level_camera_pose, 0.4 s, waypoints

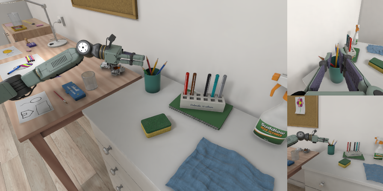R -33 307 670, 97 17 -17, -17 3 -98, 21. Camera 461, -3 61 80, 100 5 0
R492577418597517483483503402021

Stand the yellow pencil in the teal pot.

R488561418594531483483500402060
